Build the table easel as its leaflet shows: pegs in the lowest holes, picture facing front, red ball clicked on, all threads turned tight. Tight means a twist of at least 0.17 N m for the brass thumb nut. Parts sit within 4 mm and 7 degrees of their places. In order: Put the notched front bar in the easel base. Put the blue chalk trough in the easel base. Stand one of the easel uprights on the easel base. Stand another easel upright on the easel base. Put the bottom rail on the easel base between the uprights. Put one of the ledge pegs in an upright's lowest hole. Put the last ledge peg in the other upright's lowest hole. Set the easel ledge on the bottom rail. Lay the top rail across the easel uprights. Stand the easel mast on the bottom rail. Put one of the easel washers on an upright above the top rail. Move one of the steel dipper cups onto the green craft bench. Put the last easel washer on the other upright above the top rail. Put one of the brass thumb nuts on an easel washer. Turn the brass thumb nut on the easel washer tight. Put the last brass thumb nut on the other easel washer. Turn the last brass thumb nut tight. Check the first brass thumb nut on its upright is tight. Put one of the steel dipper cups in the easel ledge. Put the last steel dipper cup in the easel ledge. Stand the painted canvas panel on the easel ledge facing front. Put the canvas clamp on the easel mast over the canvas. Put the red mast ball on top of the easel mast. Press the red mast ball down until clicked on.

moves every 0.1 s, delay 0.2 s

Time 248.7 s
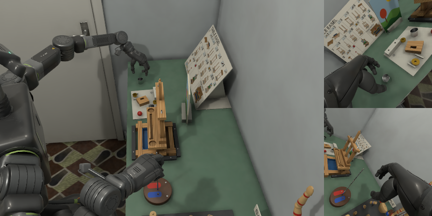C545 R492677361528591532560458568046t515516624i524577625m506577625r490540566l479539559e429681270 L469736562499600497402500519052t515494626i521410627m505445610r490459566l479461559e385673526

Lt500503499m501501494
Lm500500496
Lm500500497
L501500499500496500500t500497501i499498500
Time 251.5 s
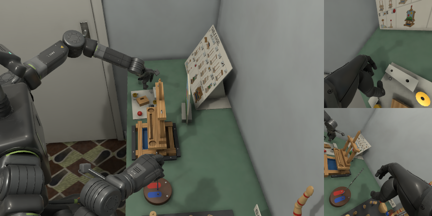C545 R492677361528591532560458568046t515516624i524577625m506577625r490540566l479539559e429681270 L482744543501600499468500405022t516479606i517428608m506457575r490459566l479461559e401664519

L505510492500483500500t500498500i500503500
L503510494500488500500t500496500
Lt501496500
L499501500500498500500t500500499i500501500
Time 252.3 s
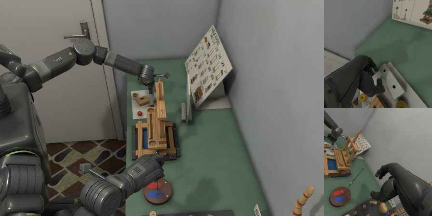C545 R492677361528591532560458568046t515516624i524577625m506577625r490540566l479539559e429681270 L485749538500600500500500400013t517474606i518435607m506457574r490459565l479461559e412669511

L498514501t500499500
L498516501501501500500
L499512501i500499500
L499508500
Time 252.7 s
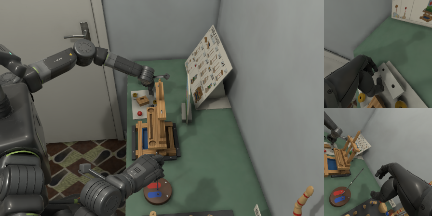C545 R492677361528591532560458568046t515516624i524577625m506577625r490540566l479539559e429681270 L485751538500600500500500400011t517472606i517435608m506457574r490459566l479461560e412670511

L499504501
hold
hold
hold
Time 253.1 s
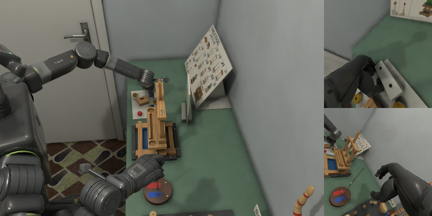C545 R492677361528591532560458568046t515516624i524577625m506577625r490540566l479539559e429681270 L485755538500600501499501400011t517472606i518435607m506457574r490459566l479461560e413673510

L499500500t500498500i500502500
Lt500495500i500504500
hold
Li500504500
Lt500498500i500504500
Li500504500
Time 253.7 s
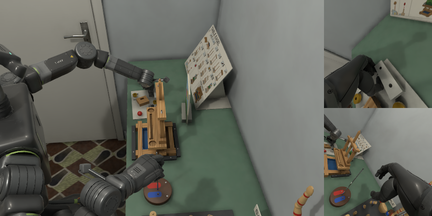C545 R492677361528591532560458568046t515516624i524577625m506577625r490540566l479539559e429681270 L485755538500600501499501400005t517468606i518438607m506457574r490459566l479461560e413673510

Lt500498500i500504500
Lt500497500i500504500
Li500504500
Lt501501500i500500501
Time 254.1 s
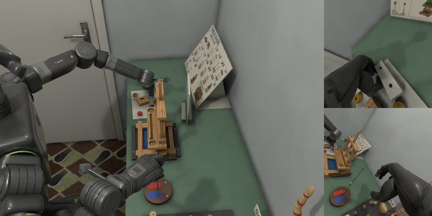C545 R492677361528591532560458568046t515516624i524577625m506577625r490540566l479539559e429681270 L484755538500600501499501400001t517465606i518443607m506457574r490459566l479461560e413673510

Lt501499499i501502499m500500499r500500499l500500499
Lt501498498i501503498m500500497r500500497l501500497
Lt500496498i500504498
L500496500m500500497r500500497l501500497
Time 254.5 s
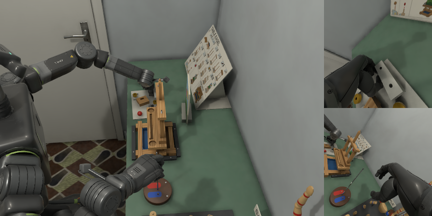C545 R492677361528591532560458568046t515516624i524577625m506577625r490540566l479539559e429681270 L484755538500600501499501400000t518465606i519444607m506457573r490459566l478461559e413672511

L499493500m500500497r500500497l500500497
L499490501m500500497r500500497
L499488501t500497499i500503499m500500497r500500497l500499498e499490501
L500482501t500498499i500502499r500499498
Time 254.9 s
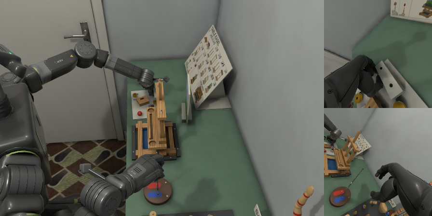C545 R492677361528591532560458568046t515516624i524577625m506577625r490540566l479539559e429681270 L484754538500600501499501400000t518465606i519444608m506457569r490460561l479461555e412672511

L500479500
L499484500r500499500
Lm500500501l500500501
hold
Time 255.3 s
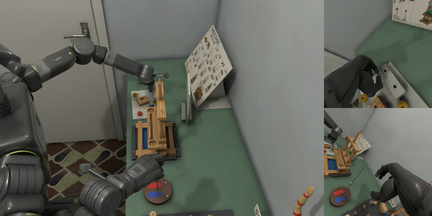C545 R492677361528591532560458568046t515516624i524577625m506577625r490540566l479539559e429681270 L485747538500600501499501400000t518465606i519444608m506457567r490459559l479460554e412668512

hold
L497490491499501500500
L495479480499503500500
L492468469499505500500
L490465464499506500500e488474507
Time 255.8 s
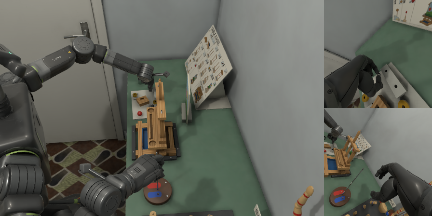C545 R492677361528591532560458568046t515516624i524577625m506577625r490540566l479539559e429681270 L484746537500600500499500400000t518465606i519444608m506457568r490458560l478460555e411666512

L489462461499507500500e489472505
L490462461499507501500t500497499i500503499e491473502
L490462461499507501500m500499500e493476501
L490463461498507501500t501496498i501504498m500499499l500500499e493477499
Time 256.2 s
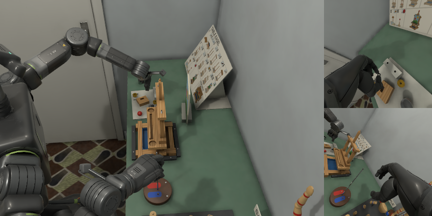C545 R492677361528591532560458568046t515516624i524577625m506577625r490540566l479539559e429681270 L481733524500600499491499400000t518465606i519444608m506457568r490458560l478460555e406656515

L490463461498507501500m500499498r499500499l500499499e494478498
L490463461499507501500m500500498r499499498l500499498e496478496
L490461462499506500500m500500498e497479495
L490463461498506500500e498478493
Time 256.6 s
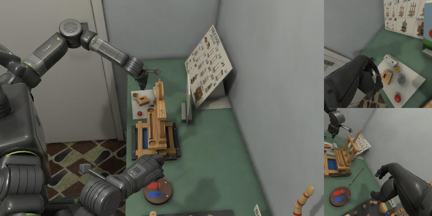C545 R492678361528591532560458568046t515516624i524577625m506577625r490540566l479539559e429681270 L477718508499600498481498402000t518465606i519444608m506456567r490458559l478460554e403647515

L490464461498507501500
L490464460499507501500
L490466460499507501500
L491467457499508500500
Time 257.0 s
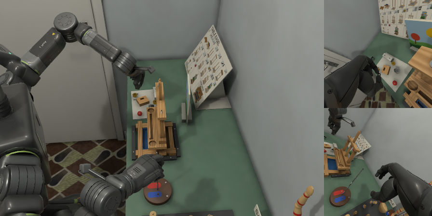C545 R492677361528591532560458568046t515516624i524577625m506577625r490540566l479539559e429681270 L474704493499600497473496404000t518465606i519444608m507456565r490458558l478459553e402639512

L491470456499508500500t500496498
L491473454499509500500e507480482
L491475454499509500500t500497499i500503499m500500501r500500501l501500501
L492476453499509500500m500500502r500501501
